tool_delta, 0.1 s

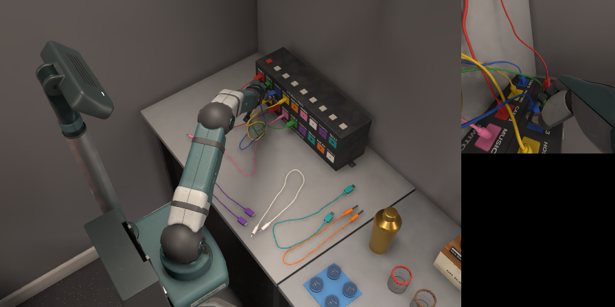R 71 1367 1367, 66 67 34, -43 -3 90, 6, tips 18 31 124, 16 60 125, 7 45 63. Base. Camera 1497, -5 78 62, 100 6 0

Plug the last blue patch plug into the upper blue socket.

R495498500497488497494t499517495i502485495m500500501
